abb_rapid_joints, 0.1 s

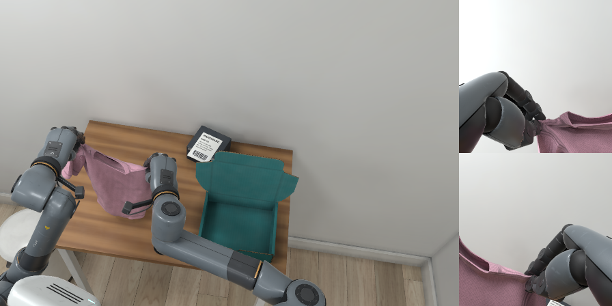R joints 59 53 -65 127 4 -60 103, 569 51 320, 45 50 -74, 84 3 53, 0, tips 16 38 124, 24 50 125, 6 51 126, -13 47 121. L joints 23 17 -9 139 -9 -91 24, 547 230 373, 58 8 -81, -80 -11 -59, 0, tips 15 -47 120, 24 -56 125, 6 -53 124, -13 -48 121. Torso joints 636. Base. Camera -51 -246 1323, 58 8 -81, 25 -97 8
T_ROB_R: MoveAbsJ [58.8,52.5,-64.7,126.8,4.2,-59.7,103.4], vmax, fine, tool0;
T_ROB_R: g_MoveTo 0.0;
T_ROB_R: Set_thumb [15.6,38.5,124.4];
T_ROB_R: Set_index [23.7,50.1,124.8];
T_ROB_R: Set_middle [5.6,51.3,125.6];
T_ROB_R: Set_ring [-12.6,47.3,120.8];
T_ROB_L: MoveAbsJ [22.9,16.8,-9.1,139.1,-9.4,-91.0,24.2], vmax, fine, tool0;
T_ROB_L: g_MoveTo 0.0;
T_ROB_L: Set_thumb [14.8,-47.4,119.9];
T_ROB_L: Set_index [24.3,-56.2,125.2];
T_ROB_L: Set_middle [5.6,-52.5,123.9];
T_ROB_L: Set_ring [-12.7,-48.2,121.2];
Set_torso [635.7];
Set_base [0.0,0.0,0.0];

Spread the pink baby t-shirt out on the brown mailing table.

T_ROB_R: MoveAbsJ [63.3,52.4,-65.4,127.5,7.5,-63.5,98.7], vmax, fine, tool0;
T_ROB_R: Set_thumb [20.6,70.5,109.9];
T_ROB_R: Set_index [21.9,31.2,116.4];
T_ROB_R: Set_middle [5.6,40.6,120.2];
T_ROB_R: Set_ring [-13.1,48.0,120.8];
T_ROB_L: MoveAbsJ [21.9,16.8,-5.8,140.6,-4.0,-90.5,21.3], vmax, fine, tool0;
T_ROB_L: Set_thumb [20.0,-64.7,111.1];
T_ROB_L: Set_index [22.5,-38.0,117.2];
T_ROB_L: Set_middle [5.6,-46.7,121.1];
